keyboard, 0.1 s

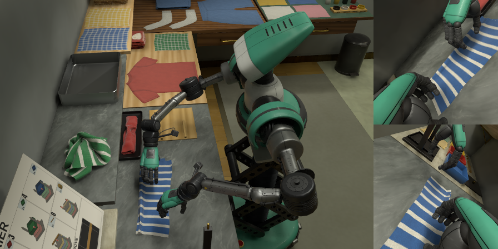R -139 1135 952, 0 100 -2, -1 -2 -100, 50, tips 15 14 124, 21 79 125, 4 79 126, -12 80 122, -27 82 110. L -51 1101 758, 8 100 -1, 97 -8 -24, 45, tips 15 -17 124, 21 -76 125, 4 -76 125, -13 -77 122, -28 -80 110. Base. Camera 1210, 0 66 75, 100 0 0

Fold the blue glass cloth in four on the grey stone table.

R> f5 s5
